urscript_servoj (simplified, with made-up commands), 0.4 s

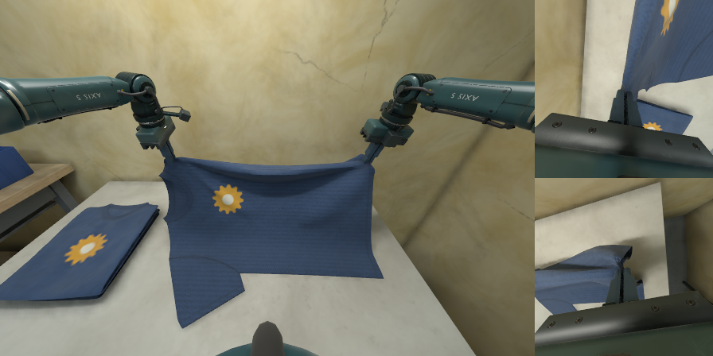R joints 117 39 -120 63 -64 77 17, 609 -313 1061, 19 11 -98, 2 -99 -11, 3. L joints 117 35 -120 62 -68 78 -69, 616 304 1061, 18 0 -98, -98 -1 -18, 3. Torso joints 381. Base. Head 0 34. Camera 118 0 1327, 82 0 -57, 0 -100 0
right: servoj([2.0415, 0.6822, -2.0956, 1.0967, -1.1085, 1.3385, 0.2966])
right: rq_move(249)
left: servoj([2.0362, 0.6138, -2.0989, 1.0818, -1.1922, 1.3689, -1.1965])
left: rq_move(248)
set_torso([0.381])
set_base([0.000, 0.000, 0.0000])
set_head([0.0007, 0.6010])

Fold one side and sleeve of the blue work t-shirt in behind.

right: servoj([2.1236, 0.7115, -2.0576, 1.1252, -1.1348, 1.3307, 0.3111])
right: rq_move(255)
left: servoj([2.1277, 0.6448, -2.0720, 1.1357, -1.2371, 1.3557, -1.1625])
left: rq_move(255)
set_base([0.000, 0.000, 0.0002])
